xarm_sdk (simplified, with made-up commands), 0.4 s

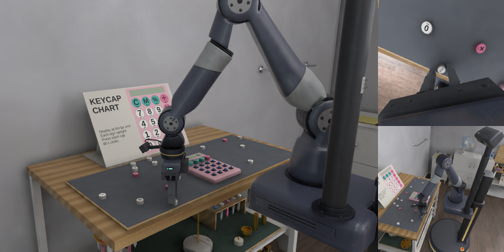R 335 288 34, 0 0 -100, 70 -72 0, 30. Base. Camera -334 840 474, 71 -65 -26, -67 -74 1
arm.set_servo_cartesian([334.8, 287.8, 33.9, -179.9, 0.0, 44.2])
arm.set_gripper_position(233)
base.move(0.0, 0.0, 0.0)

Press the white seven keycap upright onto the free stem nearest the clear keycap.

arm.set_servo_cartesian([334.6, 287.4, 24.3, -179.9, 0.0, 44.2])
arm.set_gripper_position(1)
